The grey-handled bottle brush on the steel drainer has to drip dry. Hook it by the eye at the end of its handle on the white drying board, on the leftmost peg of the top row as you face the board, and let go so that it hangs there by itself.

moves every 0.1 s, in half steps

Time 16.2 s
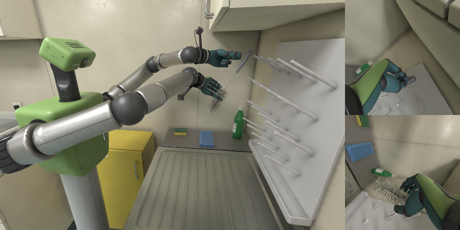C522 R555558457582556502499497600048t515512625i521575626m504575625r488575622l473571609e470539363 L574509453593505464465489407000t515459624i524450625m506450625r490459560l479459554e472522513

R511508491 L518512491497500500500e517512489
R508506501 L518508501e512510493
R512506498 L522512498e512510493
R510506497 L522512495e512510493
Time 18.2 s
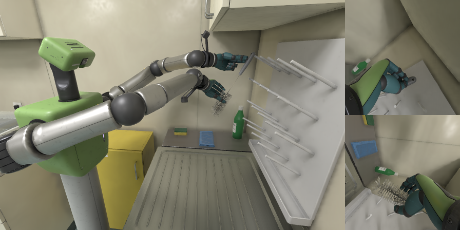C522 R558560455582557501498501600048t515512624i521575626m504575625r488574622l472571610e470539363 L581512453593504464465487407000t516461624i524451625m505459619r490459560l479459554e478528510

R504500517 L519518492t501478491i497509496m500499502r499499500
Lt503468484i496514493m500504499r500499498l500500499
L520518489t503468484l501499498
R504500492496498501500 Lr500499497l501499498
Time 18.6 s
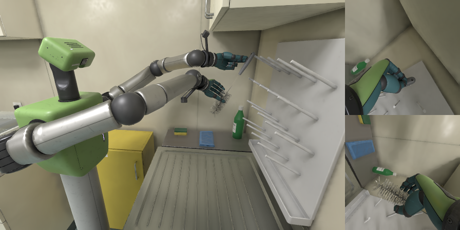C522 R558560457583556502499498600048t515512624i521575626m504575625r488574622l472571610e470539364 L581511453593503464465488407000t515458623i519450625m505459620r490458559l479460554e478528510

R500496446477490503500 L519524482502502503500t504471485i500515492l500499498
R498492394457478507500 L520524474i501515493r500499498
R502478371448470508500 L522520467501502504500l500499498
R508476389455474508500 L525516470
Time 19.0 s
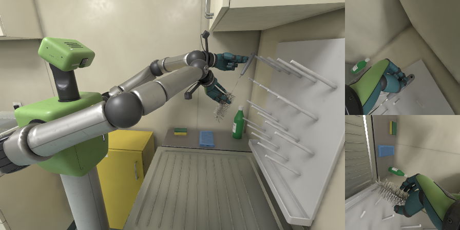C522 R557557438581559498484525596048t515512624i521575626m504575625r488575622l472571610e470537355 L581511451593503464465488407000t515457623i521450625m505459620r490457557l478458552e479527509

R508498481493496503500 L526518484m500504497
R506526575532518498500 L526522497r499499499
R510530625551530493500l501498499 L528524506
R512520618549528491500 L528524506
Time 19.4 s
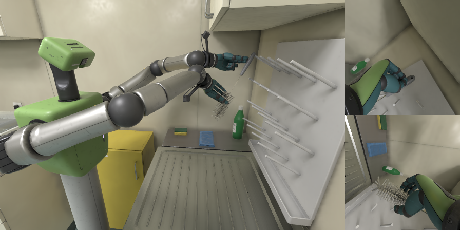C522 R558560449582558499494509599048t515512624i521575626m504575625r488575622l472571609e470538359 L581511452593503464465488407000t515457623i521451625m505459620r490457556l478458551e478527509

R507504528513506497500 L525522493
R501492428471482505500 L524522478
R504480374451470509500 L525520470
R509476386455472508500 L526518472
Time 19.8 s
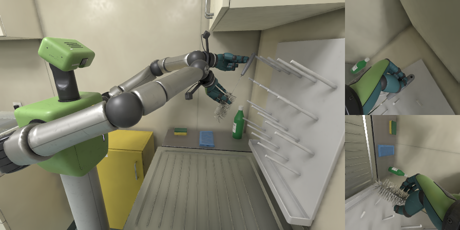C522 R558557435580559497482529594048t515512624i521575626m504575625r488575622l473571609e470537356 L581512450593503464465487407000t515457623i521450625m505459620r490457556l478458551e479527508

R508498478493494503500 L528520483
R506526572530518496500 L526522497
R510530622551530493500 L528524506
R516520626552530492500 L526522510
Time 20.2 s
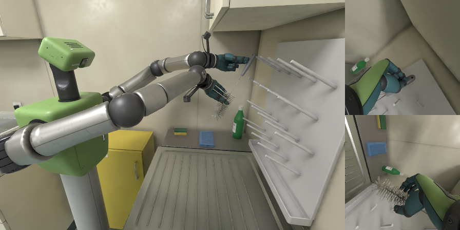C522 R559560450582558500495508600048t515512624i521575626m504575625r488575622l473571609e470539359 L582512452593503464464488407000t515456623i521450625m505459620r490457556l478458551e479527509

R512508580533518494500 L524520504
R507502528
R504500502503500500500
hold
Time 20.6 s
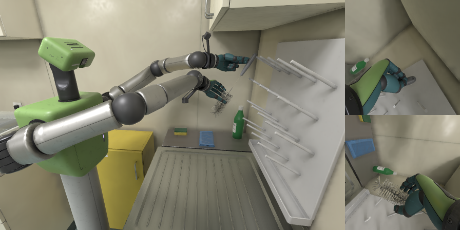C522 R559561457583556501500498600048t515512624i521575626m504575625r488574622l473570609e470540366 L582512453593503464464488407000t515457623i521450625m505459620r490457556l478458551e479528510

R504502499 Lt503476488i499513494m500503499r500500499l500500499
R504500489496498501500 Lt502484492i501508496m500499501r500499498l500499498
R501498443478488505500 L519518485t500493496i502503499m500495503r500499498
R498492394459476507500 L518514478t501483492i499508497m500499501r500499500l500500501
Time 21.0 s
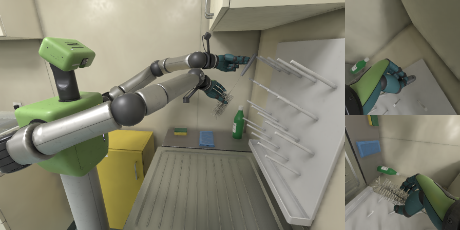C522 R559560449581558500493509599048t516512624i521575626m504575625r488575622l473571609e470539362 L582513451593503464464487407000t516457622i524450625m505460619r490456554l478457549e479528509

R500480369448470508500 L518512475t502473486i496514494m499503499r500500501
R506476385452472507500 L520512477e515504480
R507498477491494502500 L521514491t502475487
R506526572532520498500 L522520511i493512494
